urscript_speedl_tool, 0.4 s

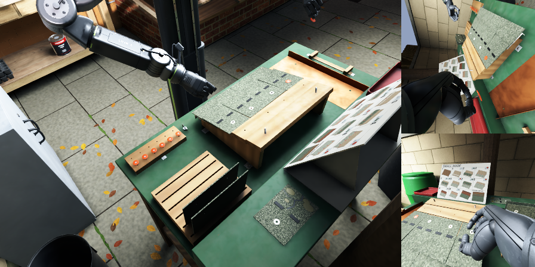R -10 598 712, 54 74 41, 65 -5 -76, 5, tips 14 27 91, 15 52 92, 5 36 62, -9 34 55, -18 33 50. L 421 540 1036, 56 77 -32, 50 1 87, 0, tips 15 -33 91, 17 -43 92, 5 -37 53, -8 -36 47, -19 -35 43. Base. Camera 1625, -6 76 65, 100 8 0

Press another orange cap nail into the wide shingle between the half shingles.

speedl(in_tool([0.127, -0.010, 0.106, 0.07, 0.45, 0.04]), a=5) # right
rq_move(240) # right
set_thumb([0.000, 0.000, 0.000]) # right
set_index([0.000, 0.000, 0.000]) # right
set_middle([0.000, 0.000, 0.000]) # right
set_ring([0.000, 0.000, 0.000]) # right
set_little([0.000, 0.000, 0.000]) # right
speedl(in_tool([-0.001, 0.002, 0.002, 0.00, 0.00, 0.00]), a=5) # left
rq_move(254) # left
set_thumb([0.000, 0.000, 0.000]) # left
set_index([0.000, 0.000, 0.000]) # left
set_middle([0.000, 0.000, 0.000]) # left
set_ring([0.000, 0.000, 0.000]) # left
set_little([0.000, 0.000, 0.000]) # left
set_base([0.000, 0.000, 0.000])
